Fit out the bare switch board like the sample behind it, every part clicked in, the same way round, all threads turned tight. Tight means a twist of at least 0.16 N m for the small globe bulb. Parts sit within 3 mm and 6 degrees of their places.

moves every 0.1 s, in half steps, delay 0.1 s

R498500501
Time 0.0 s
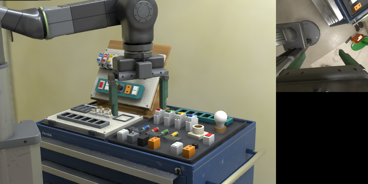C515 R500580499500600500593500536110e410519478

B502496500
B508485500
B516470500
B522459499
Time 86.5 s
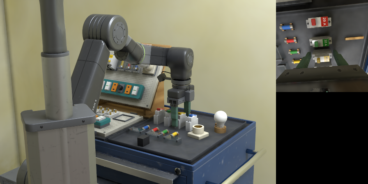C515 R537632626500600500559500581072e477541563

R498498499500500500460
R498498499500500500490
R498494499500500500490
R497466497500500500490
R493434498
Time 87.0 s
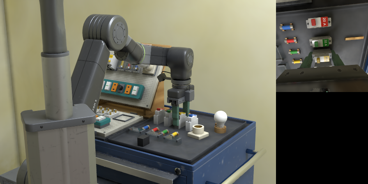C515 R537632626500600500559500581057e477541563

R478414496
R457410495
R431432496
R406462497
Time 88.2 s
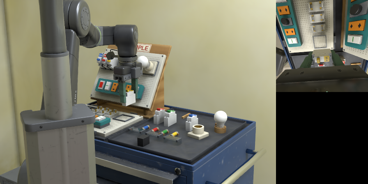C515 R488613637500600500559500581057e452530555

R411504560
R410504558
R410508558
R416512556
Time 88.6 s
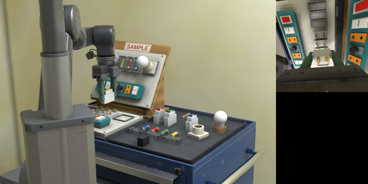C515 R468614651500600499559500581057e445534564

R430520546
R447528533
R469532517
R487528506
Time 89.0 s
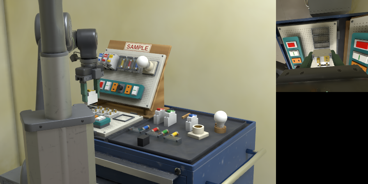C515 R452619662500600499559501580057e439540572

R496516501
R498504499
hold
hold
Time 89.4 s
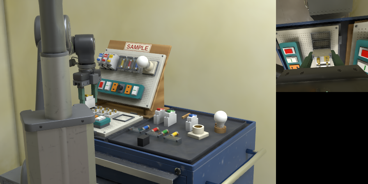C515 R450624663500600500559500581057e438541574

hold
hold
hold
R501496498
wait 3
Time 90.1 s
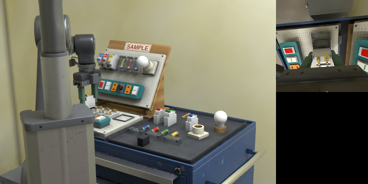C515 R451624663500600500559500581057e438541574

R499502498
R499506496
R499510496
R499510496
R499516498
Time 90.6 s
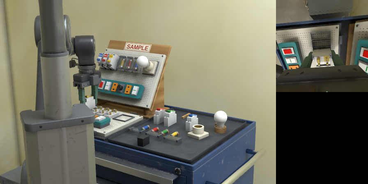C515 R451625663500600500559500581057e438542574

R499518498
R499522498
R499528498
R499530498
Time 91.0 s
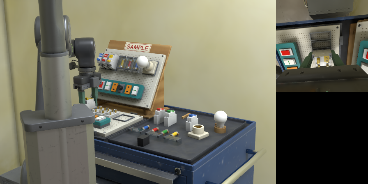C515 R451627663500600500559500581057e438542575

R499528498
R499512498
R499498498
R499494496
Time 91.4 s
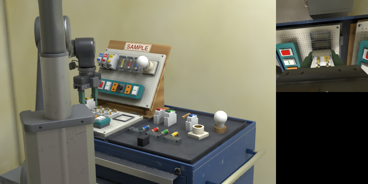C515 R451627663500600500559500581057e438542575

hold
hold
R499494496500500500515
hold
hold
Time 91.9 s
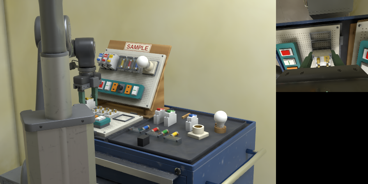C515 R451627663500600500559500581057e438542574

hold
R499498498
hold
R499482498
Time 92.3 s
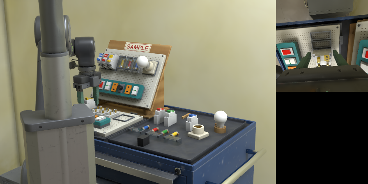C515 R451626663500600500559500581072e438542574

R499452498
R515434486
R541434468
R563450452
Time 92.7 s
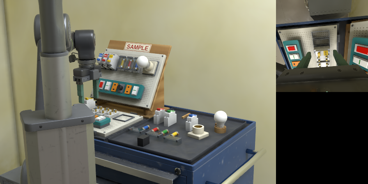C515 R451619663500600500559500581072e439540572

R578472443
R585488439
R586498437
R586504437
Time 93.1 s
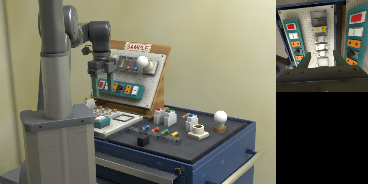C515 R469611650500600500559500581072e446533562

R587508441
R589510447
R593510454
R595512468
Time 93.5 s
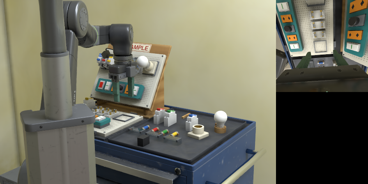C515 R488613638499600500559500581072e453530556

R597516484
R587518501
R571516516
R552512523
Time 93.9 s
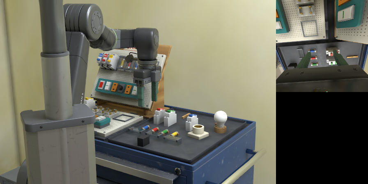C515 R510616634499600500559501581072e462534559

R535510523
R519506516
R506500507
hold
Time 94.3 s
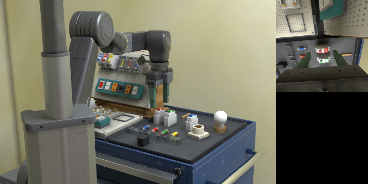C515 R519619639500600500559501581072e467539565

hold
hold
R499540496
R499578496
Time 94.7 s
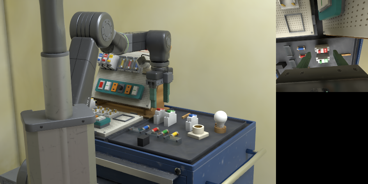C515 R519619640500600500559500581072e467539565

R499566498
R498532499
R497510497
hold
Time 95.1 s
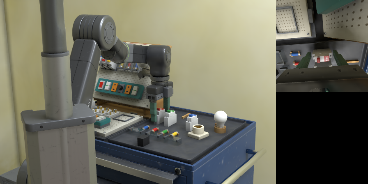C515 R519632640500600500559500581072e469541568

hold
R499496498502500499460
R499498498502500499460
R499498496500500500460
hold
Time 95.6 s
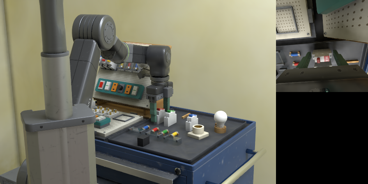C515 R519632640500600501559500581072e469541568

hold
R499498498500500500490
R499494498500500500490
R498468499500500500490
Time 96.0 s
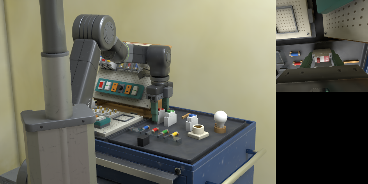C515 R519632640500600500559500581057e469541568

R497438497
R488418485
R476414471
R455426456
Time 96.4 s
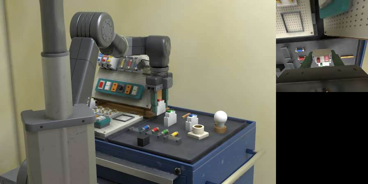C515 R518621639500600500559500581057e467538564

R434448450
R416464473
R406474505
R407482530
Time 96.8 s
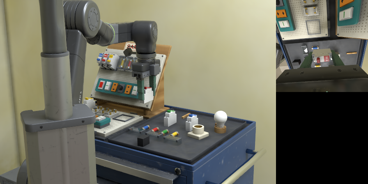C515 R504608631500600500559500581057e458530553

R408486544
R412486551
R414488557
R414490557
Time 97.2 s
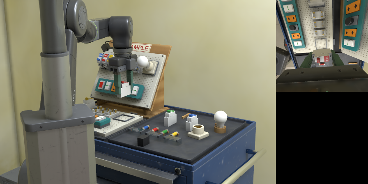C515 R484605640500600500559500581057e451530555

R414488557
R416490556
R416494556
R415502554
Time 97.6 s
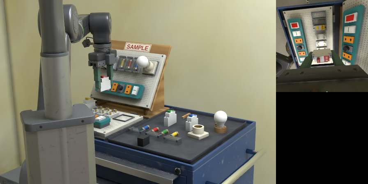C515 R465603653500600500559500581057e444534563

R419514553
R435540543
R454562529
R478568512
